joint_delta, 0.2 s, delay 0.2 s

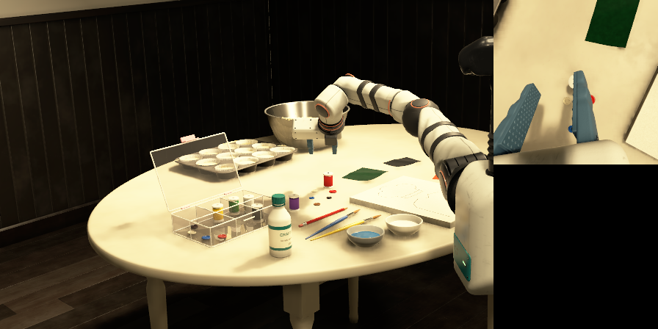R joints -10 107 39 -103 69 53, 287 -741 116, -7 -66 -75, -99 12 -2, 52. Torso joints 527. Camera 435 1200 638, 4 -96 -28, -100 -3 -5

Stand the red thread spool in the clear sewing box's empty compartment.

R340523419630476523500
